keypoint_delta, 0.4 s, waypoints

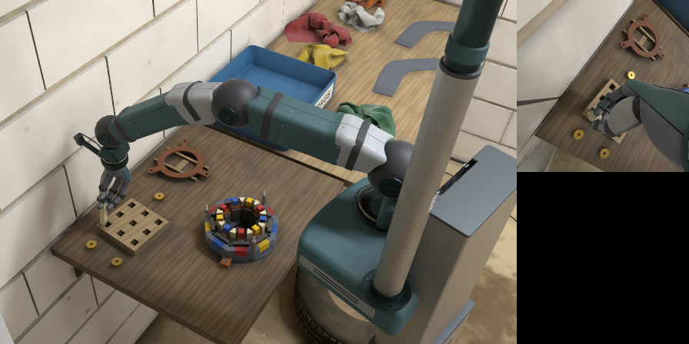R -340 1116 1048, -39 79 -47, 45 61 65, 7, tips 15 33 124, 24 56 126, 6 55 125. Base. Camera 1214, 3 68 73, 100 -5 0

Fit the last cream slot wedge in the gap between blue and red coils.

R499436521592507473568498470t500504499i499498499m500499500 B500500500
